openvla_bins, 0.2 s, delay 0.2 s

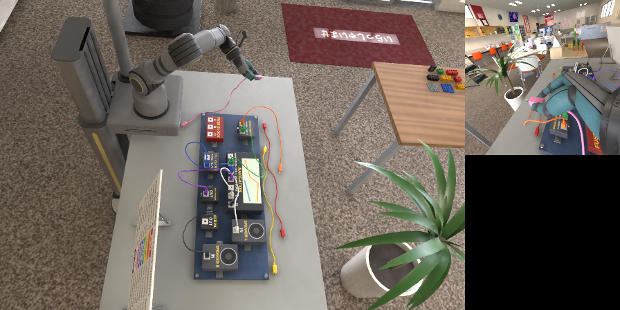R 100 -317 1272, 74 36 56, 0 84 -54, 3, tips 13 27 104, 14 48 105, 5 38 53. Base. Camera 1184, 11 -51 -85

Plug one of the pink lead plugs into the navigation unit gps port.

136 163 120 107 117 127 0 128 129 127 128 127 127 128 128 128 128 128 128
